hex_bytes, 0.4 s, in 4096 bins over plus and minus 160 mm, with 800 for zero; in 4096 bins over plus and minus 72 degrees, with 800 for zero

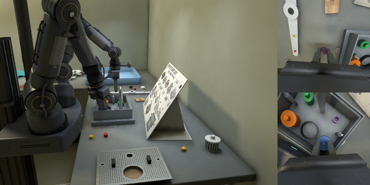R -172 382 943, 16 97 18, 77 0 -64, 23. L -144 365 1247, 0 100 0, 13 0 -99, 21. Base. Camera 451, 0 30 95, 100 -1 0

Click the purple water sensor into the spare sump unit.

8328616E08067F87F3C98897CBD5007FF7FB96CFFF800800800
